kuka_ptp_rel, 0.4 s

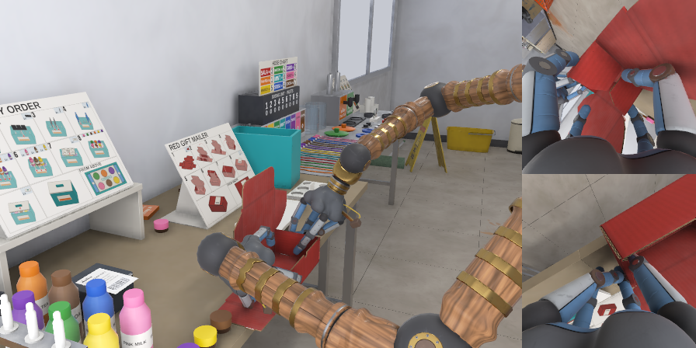R joints 47 78 -112 114 44 -56 61, 691 -111 798, 44 21 -87, 82 30 48, 0, tips 0 25 161, 32 7 190, -2 30 188, -32 4 190. L joints 53 39 -69 85 90 -78 -73, 707 118 813, 5 -84 -54, 0 54 -84, 98, tips 0 45 178, 82 1 181, 0 -73 179, -67 0 179. Torso joints 301. Base. Camera 265 1083 1377, 40 -87 -29, -91 -42 0

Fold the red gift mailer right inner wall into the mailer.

R: SET_index({index_x -0.3, index_y -1.3, index_z -0.8})
R: SET_middle({middle_x 1.0, middle_y -2.6, middle_z -1.6})
L: PTP_REL {A1 0.02, A2 -0.01, A3 -0.01, A4 0.05, A5 -0.02, A6 0.00, A7 0.03}
L: SET_thumb({thumb_x 0.0, thumb_y -4.6, thumb_z -0.4})
L: SET_index({index_x 13.0, index_y -0.4, index_z 0.9})
L: SET_ring({ring_x -29.4, ring_y -2.1, ring_z 1.9})
